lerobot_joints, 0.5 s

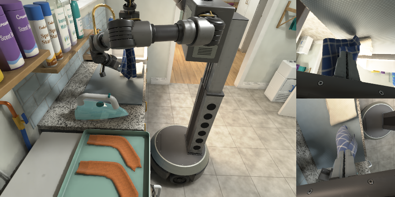R joints 128 -2 -108 98 -70 35 96, 458 -7 361, 1 -8 -100, -100 -6 -1, 2. L joints 93 26 -117 84 -38 44 40, 513 88 167, -37 -61 -70, 86 -52 -1, 2. Torso joints 850. Base. Camera 300 1041 681, 2 -80 -61, -100 -6 5
{"right_j1.pos": 127.8, "right_j2.pos": -2.5, "right_j3.pos": -108.3, "right_j4.pos": 97.9, "right_j5.pos": -70.1, "right_j6.pos": 34.9, "right_j7.pos": 95.7, "right_grip.pos": 2, "left_j1.pos": 92.8, "left_j2.pos": 25.8, "left_j3.pos": -116.7, "left_j4.pos": 83.9, "left_j5.pos": -38.2, "left_j6.pos": 43.9, "left_j7.pos": 39.6, "left_grip.pos": 2, "t1.pos": 849.5, "forward.pos": 0.0, "left.pos": 0.0, "turn_left.pos": 0.0}

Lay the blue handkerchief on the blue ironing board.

{"right_j1.pos": 123.9, "right_j2.pos": 5.4, "right_j3.pos": -103.7, "right_j4.pos": 111.3, "right_j5.pos": -66.2, "right_j6.pos": 27.1, "right_j7.pos": 104.9, "right_grip.pos": 0, "left_j1.pos": 103.8, "left_j2.pos": 35.0, "left_j3.pos": -112.1, "left_j4.pos": 111.1, "left_j5.pos": -48.7, "left_j6.pos": 24.8, "left_j7.pos": 64.3, "left_grip.pos": 0, "t1.pos": 849.6, "forward.pos": 0.0, "left.pos": 0.0, "turn_left.pos": 0.0}
